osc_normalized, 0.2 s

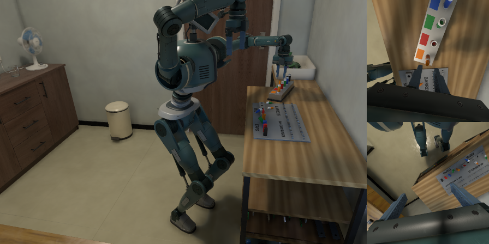R 328 -131 1239, 0 0 -100, 0 100 0, 110. L 362 459 965, 0 0 -100, 99 11 0, 28. Base. Camera 811 -1178 1486, -53 72 -45, 82 57 -5

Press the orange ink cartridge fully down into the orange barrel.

[0.000, 0.000, 0.000, 0.000, 0.000, 0.000, -1.00, 0.053, -0.054, 0.000, 0.001, 0.001, -0.020, 0.49, -0.012, 0.020, 0.021]
